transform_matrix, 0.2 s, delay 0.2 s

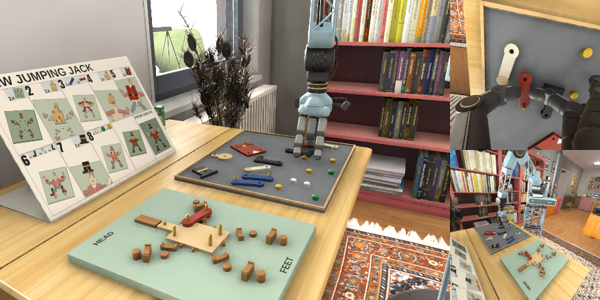R 358 -402 22, 0 0 -100, 59 80 0, 12, tips 0 -19 158, 30 120 161, 0 16 160, -30 122 160. Base. Camera 931 579 421, -25 -90 -35, -96 28 -1
matrix: -0.805 0.593 0.003 0.358 0.593 0.805 -0.003 -0.402 -0.004 0.000 -1.000 0.022; gripper: 0.012; thumb: 0.000 -0.019 0.158; index: 0.030 0.120 0.161; middle: 0.000 0.016 0.160; ring: -0.030 0.122 0.160
base: 0.000 0.000 0.000

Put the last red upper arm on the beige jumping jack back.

matrix: -0.871 0.491 -0.003 0.395 0.491 0.871 -0.006 -0.371 0.000 -0.007 -1.000 0.070; gripper: 0.010; thumb: 0.000 -0.019 0.157; index: 0.030 0.118 0.162; middle: 0.000 0.015 0.159; ring: -0.030 0.121 0.161
